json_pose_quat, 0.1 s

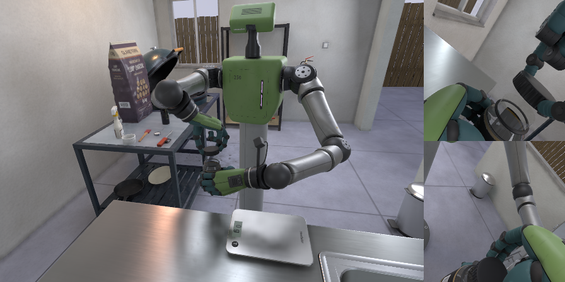R 561 17 1116, -1 5 -100, -71 70 4, 41, tips 16 17 124, 24 72 125, 7 75 125, -10 43 56, -22 42 51. L 562 14 1025, -53 -77 -34, -82 57 -1, 50, tips 14 -13 124, 21 -77 125, 4 -80 125, -13 -79 122, -28 -74 109. Camera 1144 307 1448, -81 -40 -43, -42 91 -5
{"right": {"position": [0.561, 0.017, 1.116], "rotation": [0.007, -0.387, 0.922, 0.024], "gripper": 0.041, "thumb": [0.016, 0.017, 0.124], "index": [0.024, 0.072, 0.125], "middle": [0.007, 0.075, 0.125], "ring": [-0.010, 0.043, 0.056], "little": [-0.022, 0.042, 0.051]}, "left": {"position": [0.562, 0.014, 1.025], "rotation": [0.507, 0.378, -0.727, 0.268], "gripper": 0.050, "thumb": [0.014, -0.013, 0.124], "index": [0.021, -0.077, 0.125], "middle": [0.004, -0.080, 0.125], "ring": [-0.013, -0.079, 0.122], "little": [-0.028, -0.074, 0.109]}}

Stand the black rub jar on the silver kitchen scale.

{"right": {"position": [0.560, 0.016, 1.113], "rotation": [0.011, -0.387, 0.922, 0.024], "gripper": 0.026, "thumb": [0.020, 0.060, 0.108], "index": [0.021, 0.050, 0.118], "middle": [0.005, 0.052, 0.117], "ring": [-0.011, 0.043, 0.056]}, "left": {"gripper": 0.035, "thumb": [0.018, -0.057, 0.110], "index": [0.020, -0.053, 0.119], "middle": [0.004, -0.064, 0.121], "ring": [-0.012, -0.072, 0.121], "little": [-0.027, -0.073, 0.109]}}
